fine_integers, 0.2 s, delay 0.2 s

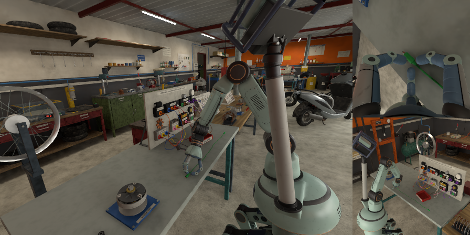R 304 267 811, -8 60 -80, 12 -79 -61, 23, tips 0 -19 133, 17 10 133, -17 9 133. Base. Camera -142 843 1333, 64 -72 -28, -76 -65 -5
30351,26727,81125,-24842,-1824,498,2255,0,-1913,13281,1698,952,13259,-1679,936,13266,0,0,0

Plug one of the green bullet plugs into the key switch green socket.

30340,26723,80649,-24838,-1816,478,1985,0,-1658,13281,1405,869,13238,-1453,897,13303,13,1,2
